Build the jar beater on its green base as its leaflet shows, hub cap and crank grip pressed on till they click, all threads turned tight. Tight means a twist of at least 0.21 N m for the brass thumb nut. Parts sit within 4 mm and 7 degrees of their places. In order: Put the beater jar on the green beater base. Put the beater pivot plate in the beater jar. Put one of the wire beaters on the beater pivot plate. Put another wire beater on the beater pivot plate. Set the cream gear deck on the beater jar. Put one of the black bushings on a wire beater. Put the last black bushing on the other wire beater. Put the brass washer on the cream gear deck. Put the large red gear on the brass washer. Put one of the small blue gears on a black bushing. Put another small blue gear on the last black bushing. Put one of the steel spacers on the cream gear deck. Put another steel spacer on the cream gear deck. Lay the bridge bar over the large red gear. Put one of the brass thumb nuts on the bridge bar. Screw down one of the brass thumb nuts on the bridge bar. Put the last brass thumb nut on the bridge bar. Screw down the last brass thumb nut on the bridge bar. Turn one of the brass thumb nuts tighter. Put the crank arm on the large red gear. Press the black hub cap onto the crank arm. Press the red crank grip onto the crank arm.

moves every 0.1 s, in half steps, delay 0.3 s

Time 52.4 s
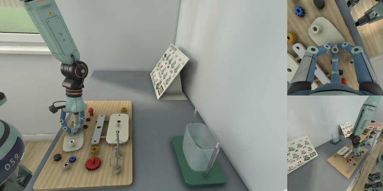C530 R432614371491595471443519580013t500486646i512507647m487508646e412473369

hold
R500494500
R502466500502500500500
R505432497506502501500
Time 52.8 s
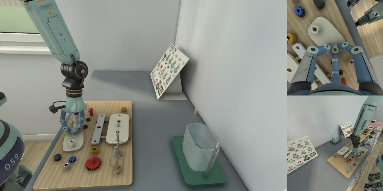C530 R432614371491595471443519580013t500486647i512507646m487508646e412473369

R516408493510504502500
R528400491511504504500t500510495i488493493m512492493
R547402489513504505500t500512494i486492491m514491492
R564412486513504505500t500513493i485491490m515491491
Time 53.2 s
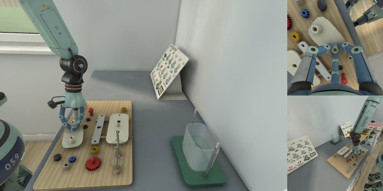C530 R433607371491596474443517581013t500486647i512507646m487508646e406468364

R579428481513504505500
R590444479513504505500i486491491
R598458478513504505500
R604468477512504502500
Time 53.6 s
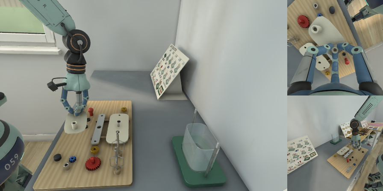C530 R442586369488598484446507584012t500486646i512507646m487507646e395461353

R607474476512504502500
R607478476514504503500
R607480476514506501500
R607478476514506501500
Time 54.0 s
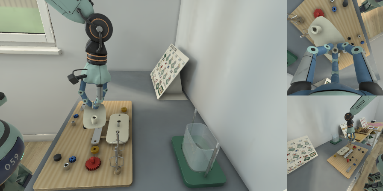C530 R463576364485599495448496586012t500487646i512507646m487508646e403464349

R605478475514504501500
R605480475514504501500
R607480476514504501500
R604482477512504500500
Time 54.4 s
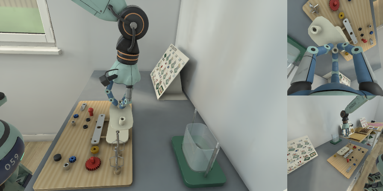C530 R487571359483598507452486587012t500487646i512507646m487508646e418473346

R589486481512504500500
R576490484510504500500
R570492485508504500500
R570500483510506490500
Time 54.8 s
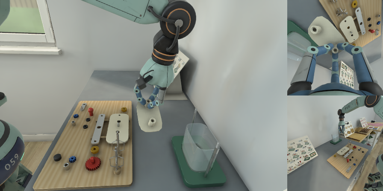C530 R510566354482597517455476586012t500487646i512507646m487508646e436489342

R573510481512508478500
R556520486512508480500
R536530493509506487500
R519520498503502493500
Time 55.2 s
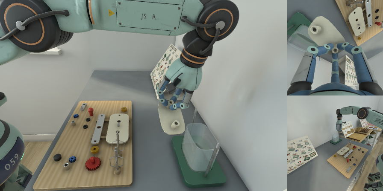C530 R526565350484596525457471585012t500487646i512507646m487508646e449512338

R508508500
hold
R500500500t500509496i490494495m510493494
hold
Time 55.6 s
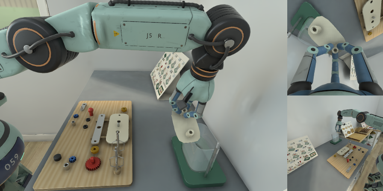C530 R535569348495595531457470585012t500487646i512507646m487508646e451518335

B501500500
B509501500
B523503500
B536504500
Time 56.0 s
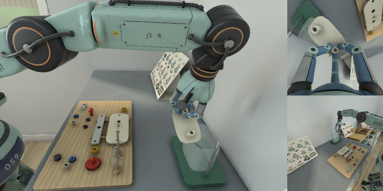C530 R535569348496595531457470585013t500486646i512507646m487508646e451518334

B539505500
B532504500
B516502500
hold
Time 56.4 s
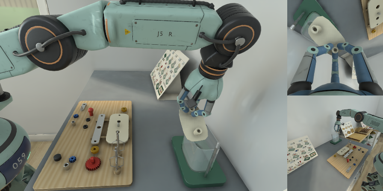C530 R543569349496595531457470585013t500486647i512507646m487508646e460518336

hold
hold
hold
hold
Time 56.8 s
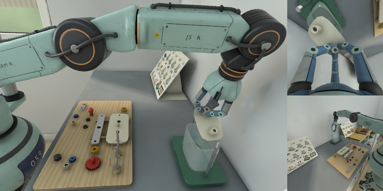C530 R553570351496595531457470585013t500486647i512507646m487508646e469518338

hold
hold
R500508498
R500518498500500502500
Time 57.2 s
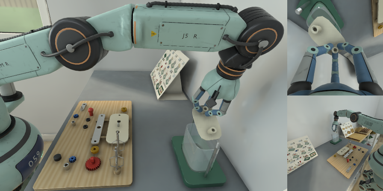C530 R553570351496595531457470585013t500486647i512507646m487508646e468518338

R500514498
R500504500
hold
hold
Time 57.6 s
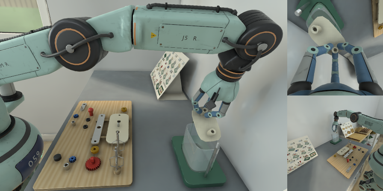C530 R552571351495595531457470585013t500486647i512507646m487508646e469519338

hold
hold
hold
R500502500500502500500
R502506498500504500500
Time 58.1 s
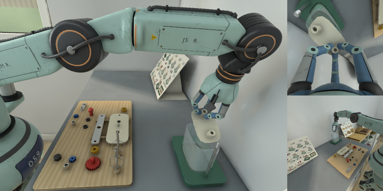C530 R552572351495595531457470585013t500486647i512507646m487508646e469519338

R504508499500506500500
R504510499500508500500
R504510499500508500500
R504508499500506500500
R504508501500504500500
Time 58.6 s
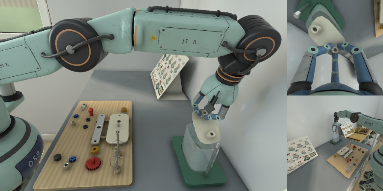C530 R553573351496595531459470586013t500486647i512507646m487508646e469519338

R502508500
R500508500500502500500
R500506500
R500508500
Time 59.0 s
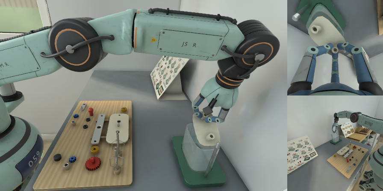C530 R554575351497595531464470588013t500486647i512507646m487508646e469519338

R500510500
R500512500
R500510500
R500510500
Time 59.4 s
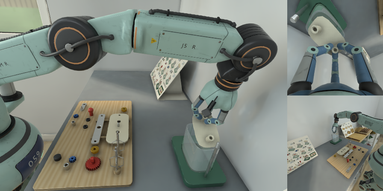C530 R554577351498595531464470588013t500486647i512507646m487508646e468518338

R500510500
R500512500
R500512500
R500510500
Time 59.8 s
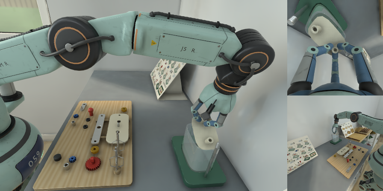C530 R554579351498595531464470588013t500486647i512507646m487508646e468518338

R500510500
R500510500
R500510500
R500510500
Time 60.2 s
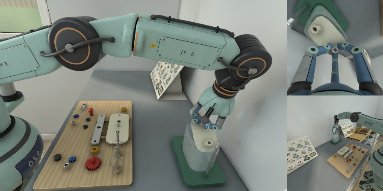C530 R554582351498595531464470588013t500486647i512507646m487508646e468518338

R500512500
R500512500
R500510500
R500510500
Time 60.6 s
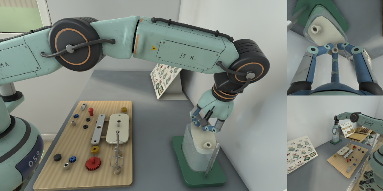C530 R554584351498595531464470588013t500486647i512507646m487508646e469519338

R500510500
R500510498
R500510498
R500512500
